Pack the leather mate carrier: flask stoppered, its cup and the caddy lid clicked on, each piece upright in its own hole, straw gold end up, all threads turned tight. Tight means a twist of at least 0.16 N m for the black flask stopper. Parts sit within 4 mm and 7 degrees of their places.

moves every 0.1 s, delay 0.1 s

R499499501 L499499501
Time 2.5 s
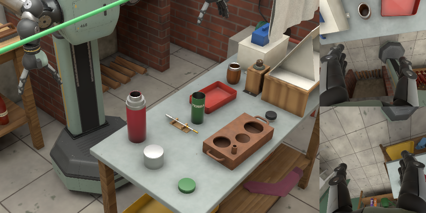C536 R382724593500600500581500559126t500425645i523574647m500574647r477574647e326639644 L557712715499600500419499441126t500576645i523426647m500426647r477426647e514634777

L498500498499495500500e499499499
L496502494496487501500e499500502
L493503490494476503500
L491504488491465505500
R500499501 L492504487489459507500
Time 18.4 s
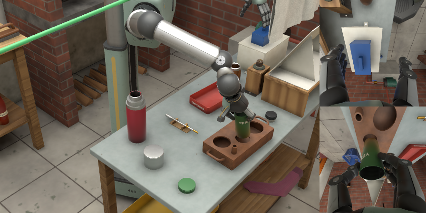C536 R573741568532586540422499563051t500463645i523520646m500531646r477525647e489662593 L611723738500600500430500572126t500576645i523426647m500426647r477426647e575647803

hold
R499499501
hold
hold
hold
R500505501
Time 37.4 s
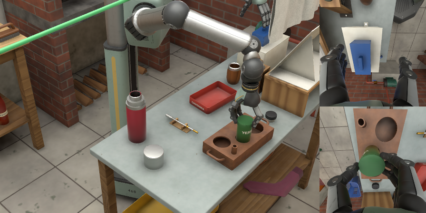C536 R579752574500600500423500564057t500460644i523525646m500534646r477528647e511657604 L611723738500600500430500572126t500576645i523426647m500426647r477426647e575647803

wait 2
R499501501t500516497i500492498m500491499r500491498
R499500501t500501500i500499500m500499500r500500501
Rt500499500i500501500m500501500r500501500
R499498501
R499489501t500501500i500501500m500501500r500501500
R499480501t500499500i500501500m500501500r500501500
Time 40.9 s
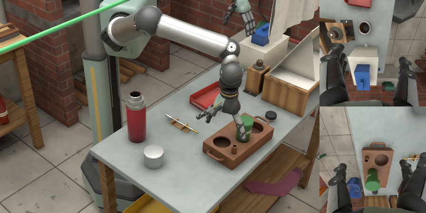C536 R553742547500600501423500563126t500424645i523603629m500574647r477602629e484652578 L585723710500600500430500571126t500576645i523426647m500426647r477426647e547647774

B492486500
hold
hold
hold
hold
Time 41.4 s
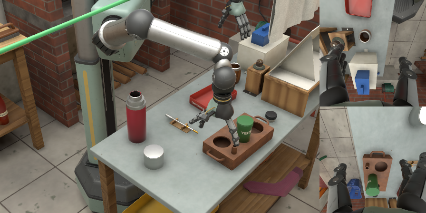C536 R550742543500600500422500563126t500424645i523603629m500574647r477602629e481652575 L581724707500600500430500571126t500576645i523426647m500426647r477426647e544648772

hold
hold
hold
hold
R497503509500497500500t500502500m500498500
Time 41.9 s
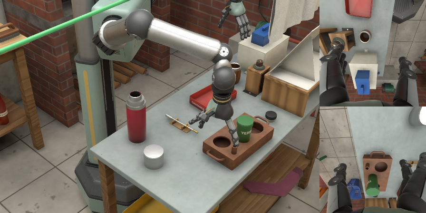C536 R549742543500600501423500563126t500424645i523603629m500574647r477602629e481652575 L581723706500600500430500571126t500576645i523426647m500426647r477426647e544647771

R493507515500494500500t500506500m500494500
R490510519500492500500t500509500m500491500
R489510521500490500500t500511500m500490500
R490510522500488500500t500510499m500490499
R490510523500487500500t500509499m500490499
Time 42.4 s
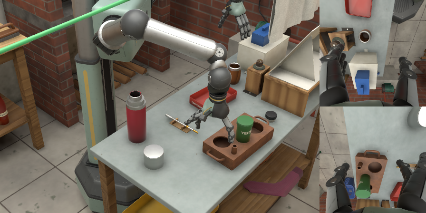C536 R546746550500600500416500554114t500433645i523603629m500565647r477602629e476652573 L581723707500600500430500571126t500576645i523426647m500426647r477426647e544647771

R490510524500486500500t500507500m500490500
R489509523500485500500t500506500m500490500
R488508523501484500500t500506500m500489500
R489508523501484500500t500507500m500489496
R489508524500483500500t500508500m500489491
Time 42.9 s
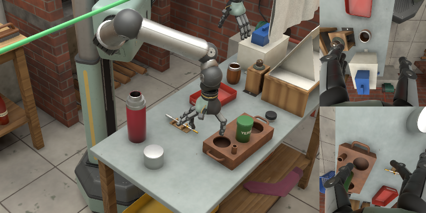C536 R541752562500600500404500529088t500443645i523603629m500549647r477602629e470651571 L581723707500600500430500571126t500576645i523426647m500426647r477426647e544647771

R489508524500483500500t500509500m500489487
R489508524500482500500t500509498m500490488
R489508523500482500500t500509494m500490492
R489507524501483500500t500509491m500490496
R489507524501483500500t500509489m500490499
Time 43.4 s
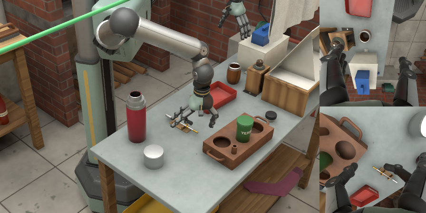C536 R534757575500600500400500492055t500457642i523603629m500530631r477602629e467649571 L581723707500600500430500571126t500576645i523426647m500426647r477426647e544647771

R488507523500483500500t500509488m500495499e499502498
R488508523500483499500t500510492m500495500e500502499
R489508524500483500500t500508496e502501500
R489508524500483500500t500507499e504504498
R489508523500484500500t500506500e503509494 L499499501
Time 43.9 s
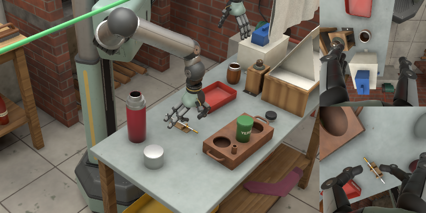C536 R529762587500600500407500464034t500470629i523603629m500521631r477602629e466649571 L581723707500600500430500571126t500576645i523426647m500426647r477426647e544648771

R489508523500485500500t500507500e504507496
R489510523501485500500t500503499i500499501m500496498r500499501
R490510522501485500500t500500501i500500501m500499500r500501500
R490511522500486500500t500502500m500501500
R490511521500488500500t500502499i500499501m500496499r500499501e511507499
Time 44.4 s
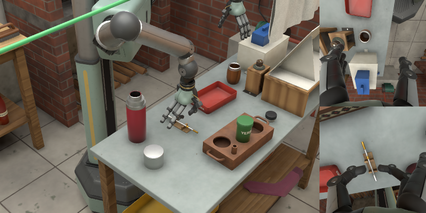C536 R523767599500600500422500438024t500476629i523602629m500518630r477602629e469652570 L581723707500600500430500571126t500576645i523426647m500426647r477426647e544647771

R492510518500490500500t500502500i500499500m500501501r500499500e510513495
R493509512500493500500i500501499e508511496
R495506507500495500500i500503497m500503501r500501499
R497503505i500503497r500501500
R499501503i500503497
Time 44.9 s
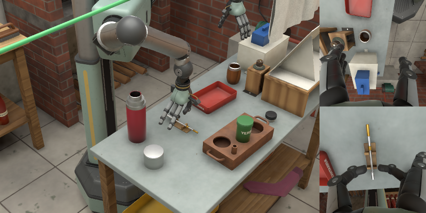C536 R519773607499600500434499425024t500478629i523600631m500520631r477602629e473656569 L581723707500600500430500571126t500576645i523426647m500426647r477426647e544647771

Ri500503497
Ri500503498
hold
hold
hold
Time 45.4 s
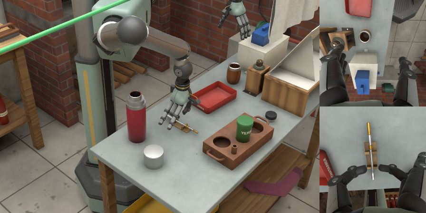C536 R519773607499600500433499425025t500478629i523601630m500520631r477602629e474656569 L581723707500600500430500571126t500576645i523426647m500426647r477426647e544647771

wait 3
R499499500
hold
hold
R499500500
hold
Rt500502500m500498500
R500505501499500500500t500502499m500497499
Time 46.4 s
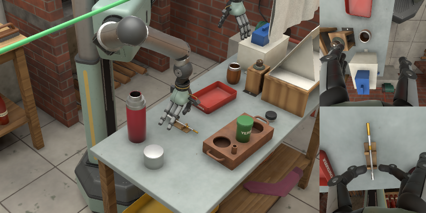C536 R519773607499600500433499425025t500478629i523602629m500520631r477602629e473656569 L581723707500600500430500571126t500576645i523426647m500426647r477426647e544647771

R502513501498501501500t500505498i500497503m500491496r500498502
R502520501t500502500i500501500m500498500r500500499
R501523501499500501500t500503499i500499501m500495498r500499500
R500520501t500499501i500501499m500503502r500501499
R499514501t500500501m500502501
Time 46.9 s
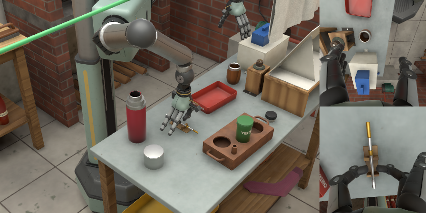C536 R520783607498600498433497426015t500482628i523601631m500514629r477599633e481659571 L581723707500600500430500571126t500576645i523426647m500426647r477426647e544647771

R499507501i500502498r500503498
R499501500r500504496
Rr500503497
Rr500502498
Rt500502500m500499501
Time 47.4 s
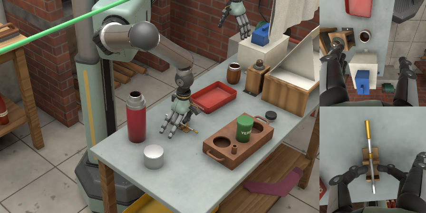C536 R520785607498600498433497426018t500481629i523601631m500517630r477602629e483661571 L581723707500600500430500571126t500576645i523426647m500426647r477426647e544647771

Rt500505500m500496501
Rt500505500m500495500
Rt500505500m500495500
Rt500504500m500494500
Rt500503500m500495500
Rt500504500m500495500
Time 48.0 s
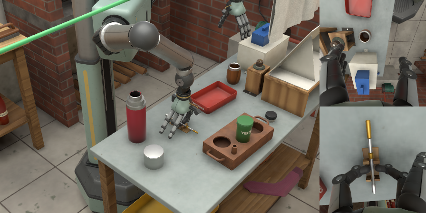C536 R520785607498600498433497426006t500487630i523601631m500510631r477602629e483661571 L581723707500600500430500571126t500576645i523426647m500426647r477426647e544647771

Rt500502498i500502498m500495497
Rt500508494i500499501m500486490r500495504
Rt500513489i500496503m500478482r500494505
Rt500515489i500494505m500476481r500494505
Rt500515489i500493505r500494505
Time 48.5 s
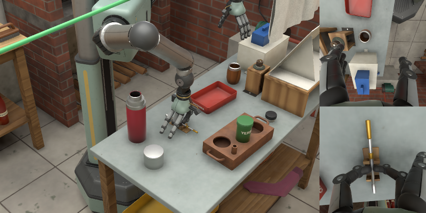C536 R520785607498600498433497426000t500489628i523599633m500507629r477599632e483661571 L581723707500600500430500571126t500576645i523426647m500426647r477426647e544647771

Rt500515490i500494505m500477484r500494505
Rt500514491i500494504m500477483r500493505
Ri500494504r500493504
R499499500r500494504
R502492497i500495503r500493504
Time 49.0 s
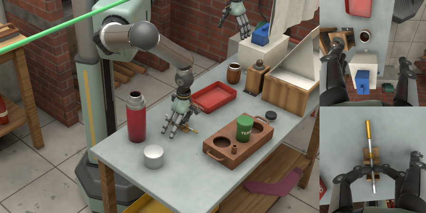C536 R520785607498600498433497426000t500490627i523590639m500506629r477590639e483661571 L581723707500600500430500571126t500576645i523426647m500426647r477426647e544647771

R507483492500502499500m500477482r500493504
R515475482502513496500r500496502
R520471473505525493500i500498501r500497502
R521473470508534492500
R519477472510540491500e460517480
